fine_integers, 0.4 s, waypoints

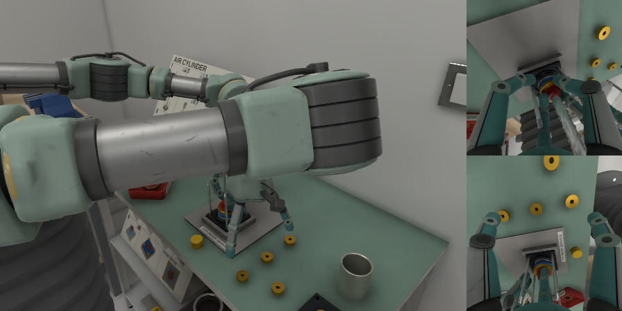R 481 -196 75, 0 0 -100, -71 70 0, 142, tips 0 -82 147, 71 41 147, -69 40 147. L 540 -88 72, -24 -21 -95, 23 -96 15, 34, tips 0 25 146, 21 -13 147, -21 -13 146. Base. Camera 81 -571 566, 60 63 -50, 71 -70 -3
48096,-19644,7479,12171,-28962,-35,14210,0,-8235,14704,7106,4080,14674,-6878,4044,14725,53999,-8838,7181,29155,3045,-3880,3365,0,2511,14639,2147,-1252,14684,-2102,-1261,14630,0,0,0

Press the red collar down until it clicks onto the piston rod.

48104,-19578,8095,12157,-28916,79,14210,0,-8185,14685,7102,4070,14681,-7683,4342,14425,54029,-8985,7655,29135,3056,-3797,3480,0,2491,14716,2183,-1261,14695,-2302,-1161,14830,2,-5,2
